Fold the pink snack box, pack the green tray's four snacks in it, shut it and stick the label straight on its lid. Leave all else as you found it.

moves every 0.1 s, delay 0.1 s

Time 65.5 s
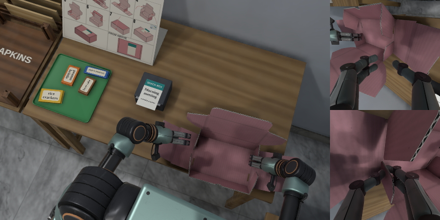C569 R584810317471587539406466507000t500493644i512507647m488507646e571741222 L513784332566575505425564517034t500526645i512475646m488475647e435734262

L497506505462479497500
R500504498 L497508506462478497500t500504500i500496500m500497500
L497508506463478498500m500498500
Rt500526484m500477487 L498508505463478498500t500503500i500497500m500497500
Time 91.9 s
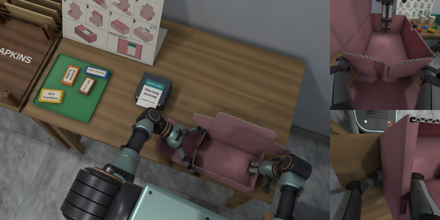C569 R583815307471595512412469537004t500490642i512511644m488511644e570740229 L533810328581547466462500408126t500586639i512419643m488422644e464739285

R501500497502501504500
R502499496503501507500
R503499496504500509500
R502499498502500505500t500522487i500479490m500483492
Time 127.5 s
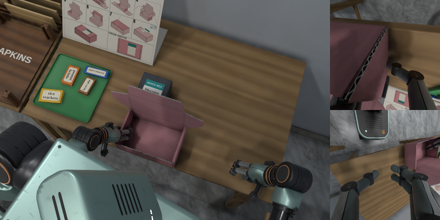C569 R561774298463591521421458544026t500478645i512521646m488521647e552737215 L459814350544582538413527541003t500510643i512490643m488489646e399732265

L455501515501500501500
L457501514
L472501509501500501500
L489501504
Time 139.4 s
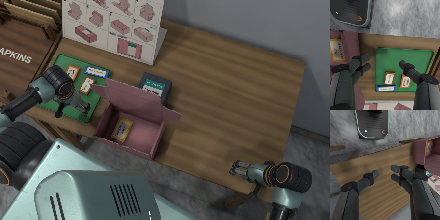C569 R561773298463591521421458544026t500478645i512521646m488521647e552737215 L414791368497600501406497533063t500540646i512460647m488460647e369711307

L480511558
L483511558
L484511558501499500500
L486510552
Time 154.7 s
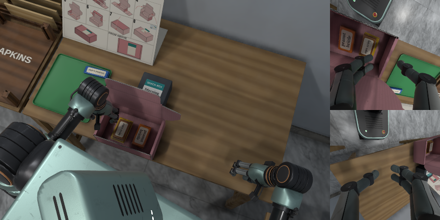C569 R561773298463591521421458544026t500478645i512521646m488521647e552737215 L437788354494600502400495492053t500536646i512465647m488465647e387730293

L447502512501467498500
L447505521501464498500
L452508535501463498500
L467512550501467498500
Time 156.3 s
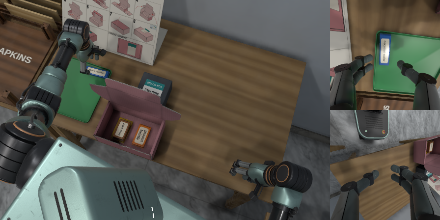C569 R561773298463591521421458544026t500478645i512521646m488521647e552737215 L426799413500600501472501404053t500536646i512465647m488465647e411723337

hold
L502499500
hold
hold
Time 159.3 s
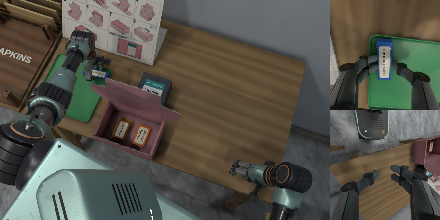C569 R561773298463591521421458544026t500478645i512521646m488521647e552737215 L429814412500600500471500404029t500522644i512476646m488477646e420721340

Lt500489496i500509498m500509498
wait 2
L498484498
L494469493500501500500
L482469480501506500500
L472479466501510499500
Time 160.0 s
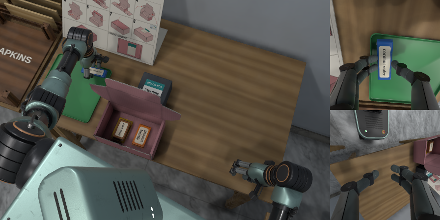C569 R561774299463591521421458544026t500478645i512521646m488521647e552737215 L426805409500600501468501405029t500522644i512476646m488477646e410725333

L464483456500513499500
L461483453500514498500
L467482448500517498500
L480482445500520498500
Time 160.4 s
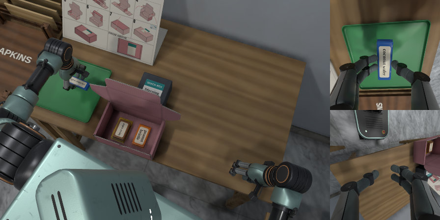C569 R561773298463591521421458544026t500478645i512521646m488521647e552737215 L412799392501600502453502412029t500522644i512476646m488477646e389723320

L494481440500523498500
L507482440500525498500
L522483442500528497500
L537487451500529496500
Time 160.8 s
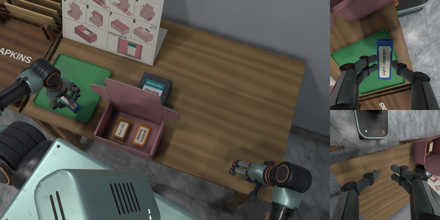C569 R561773298463591521421458544026t500478645i512521646m488521647e552737215 L412791365505600502422505437029t500522644i512476646m488477646e362702309

L548491463500529497500
L553495478501526498500
L555497486501524498500
L558499487501525497500
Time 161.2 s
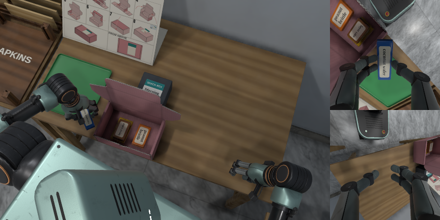C569 R561773299463591521421458544026t500478645i512521646m488521647e552737215 L433789354509600500404508472029t500522644i512476646m488477646e374720297

L559499488501525498500
L559499488501525498500
L560499487501525498500
L560502487501525498500
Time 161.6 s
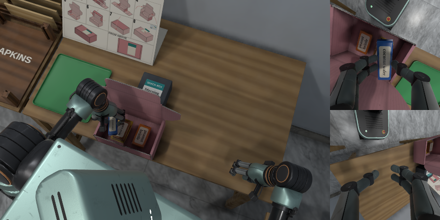C569 R561773299463591521421458544026t500478645i512521646m488521647e552737215 L459789349512599498401512509029t500522644i512476646m488477646e408739284

L556508488501524499500
L540521490501517501500
L522535494502510503500
L507538498502504504500
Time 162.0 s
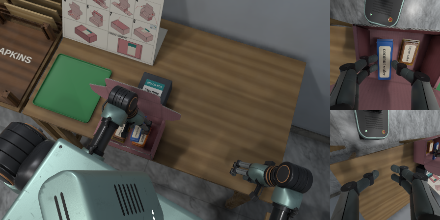C569 R561774298463591521421458544026t500478645i512521646m488521647e552737215 L477797345509599496406510533029t500522644i512476646m488477646e433740277

L501534499
L498526500501500501500
L498521499t500491497i500507498m500507498
L499512499t500497499i500503499m500503499
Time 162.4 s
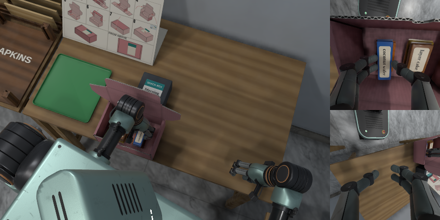C569 R561773298463591521421458544026t500478645i512521646m488521647e552737215 L477810345506600497406507535029t500522645i512476646m488477646e434740278

Lt500501500i500499500m500499500
Lt500502500i500498500m500498500
Lt500503500i500497500m500497500
Li500498500m500498500
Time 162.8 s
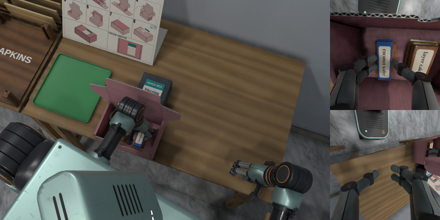C569 R561774298463591521421458544026t500478645i512521646m488521647e552737215 L477811344507600497406507535034t500525645i512473646m488474646e434740278

L499497500t500502500i500499500
L499478500500500498500t500502500m500499500
L499457500499500496500t500502501
L495448500498500495500t500502501
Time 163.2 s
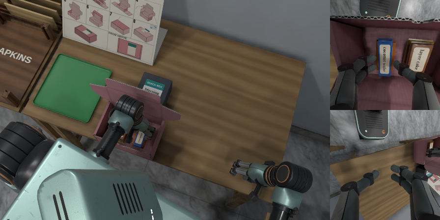C569 R561774298463591521421458544026t500478645i512521646m488521647e552737215 L477805345508600497407509535037t500527645i512472646m488473646e434740277

L488449502498500494500
L475467507497500493500
L462486512496500491500
L453496514496500491500
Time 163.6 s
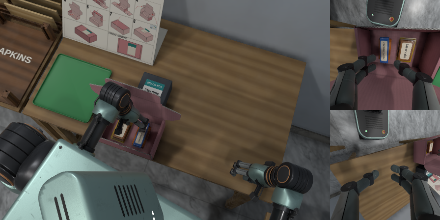C569 R561774298463590521421457544026t500478645i512521646m488521647e552737215 L470788347518598494408519534039t500528645i512472646m488473646e424741281

L452498513496500490500
L453498513496500490500
L453498513496500490500
L455498513497500490500
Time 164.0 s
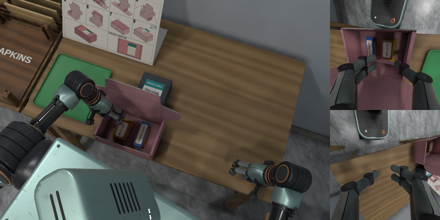C569 R561773299463591521421458544026t500478645i512521646m488521647e552737215 L448787354532594488412535533039t500528646i512472646m488473646e380724299

L469498509498500493500
hold
L499499499
hold
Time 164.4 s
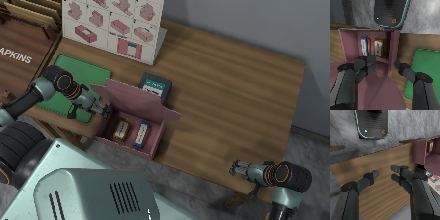C569 R561773299463591521421458544026t500478645i512521646m488521647e552737215 L441787357538591486414541532039t500528646i512472646m488473646e370714305

L500501498
L499512498500500499500
L499524499499500498500t500497500i500503500m500503500
L499531499499500498500t500493498i500504499m500505499
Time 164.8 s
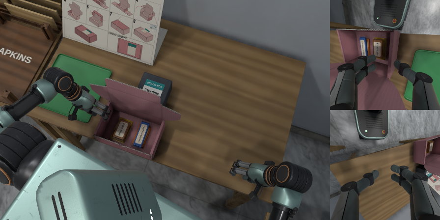C569 R561773299463591521421458544026t500478645i512521646m488521647e552737215 L440792356539591485415542531038t500528646i512473646m488473646e373718302

L500531499500500498500t500498500i500501500m500502500
L500525498t500496500i500504500m500504500
L500515499t500498501i500503501
L500507499i500504501
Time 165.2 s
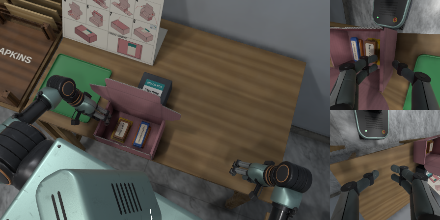C569 R561773299463591521421458544026t500478645i512521646m488521647e552737215 L440802356541590485416544531030t500524645i512476646m488477646e379723300

Lt500492498i500505499m500505499
Lt500499500i500501500m500501500
Lt500498500i500503500m500502500
Lt500497501i500504501m500508501
Lm500505501
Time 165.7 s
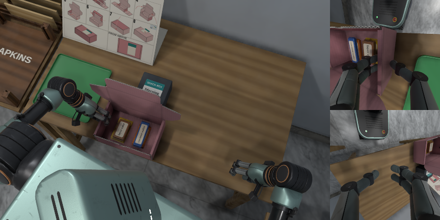C569 R561774298463591521421458544026t500478645i512521646m488521647e552737215 L441804356541590485416544531022t500519645i512480646m488480646e380724299

Lt500496500i500505500m500504500
Lt500496500i500506500m500504500
Lt500493498i500506498m500506498
Lt500484493i500512495m500514495
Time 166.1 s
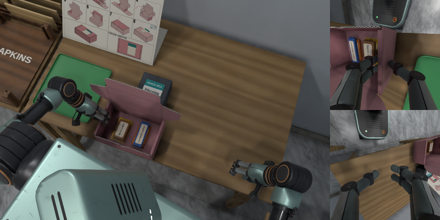C569 R561773299463591521421458544026t500478645i512521646m488521647e552737215 L441804356541590485416544531012t500515645i512486647m488486647e380724299

Lt500484492i500512494
Lt500486493i500511495m500512495
Lt500487494i500510496
hold
Li500511496m500512495
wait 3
L499499499
L498498499
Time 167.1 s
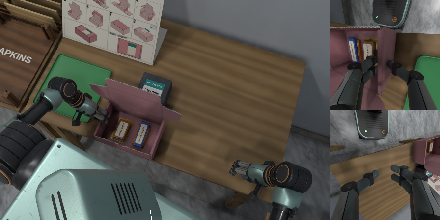C569 R561773298463591521421458544026t500478645i512521646m488521647e552737215 L441804356541590485416543531006t500512644i512488646m488489646e380724299

Lt500488495i500509496m500511496
hold
hold
Lt500488495 B501497501
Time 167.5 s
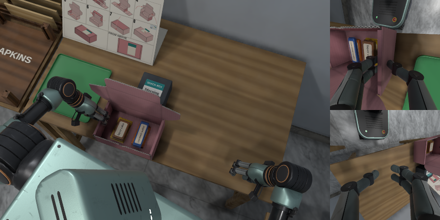C569 R561773298463591521421458544026t500478645i512521646m488521647e552737215 L440803356541590485416543531006t500512644i512488646m488489646e380724299

Lt500489495i500508497m500510496 B503485504
B505469508
Lt500490496m500509496 B507457512
B509453513
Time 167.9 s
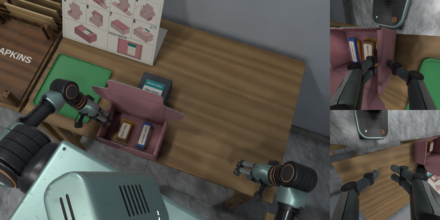C569 R566773298463591520420458543026t500478645i512521646m488521647e558737214 L445804354542590485415544530006t500512644i512488646m488489646e385724297

B508456512
B506469508
B503486504
hold
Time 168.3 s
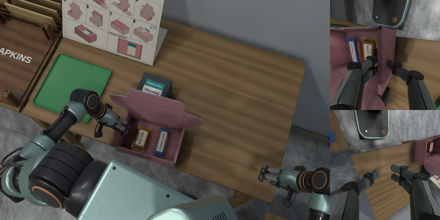C569 R584774294461590519419457540026t500478645i512521646m488521647e577737211 L461803346541591487414543528007t500512645i512488646m488489646e401724287

Lt500490496i500507497m500508497
hold
Lt500491496
hold
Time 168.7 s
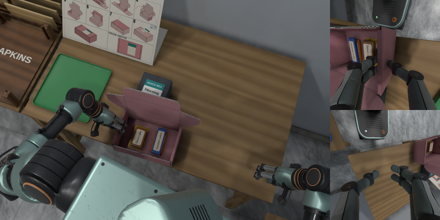C569 R580773295463591519419458540026t500478645i512521646m488521647e576737211 L457804347542590487414544527007t500512645i512488646m488489646e400724288

hold
hold
hold
hold
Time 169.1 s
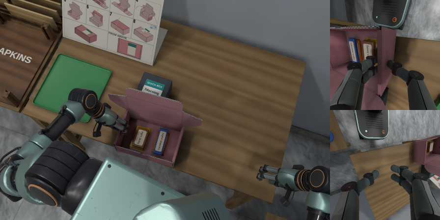C569 R582773295462591519419458540026t500478645i512521646m488521647e577737211 L458803347541590487414543527007t500512645i512488646m488489646e401724288

hold
R517490511505501509500 L519498495500502500500
R534481523509503518500 L537498492500504500500
R545475530509507524500 L549498490500505500500
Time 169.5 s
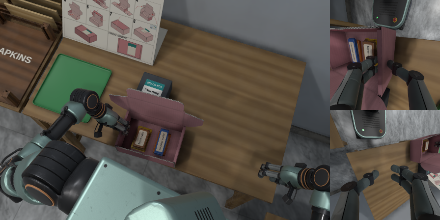C569 R587769300452584525425446539026t500478645i512521646m488521647e588733212 L465804345541590486415544530007t500512645i512488646m488489646e406728286

R542475531507509527500 L548498490500505500500
R528478532498513530500 L547499490500505500500
R511483530487516531500 L544499491500505500500
R497487529479518532500 L545499493500506499500
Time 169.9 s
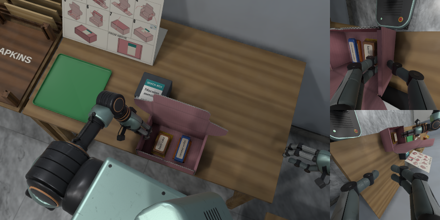C569 R599761313427559535462423551026t500478645i512521646m488521647e599728226 L485803341539590483417543536007t500512645i512488646m488489646e425737282

R492492526475518530500 L545499497500506499500
R489495523473517530500 L544499505500505500500
R488495522472517531500 L545498512500504500500
R488495522472517530500 L543498518500504500500
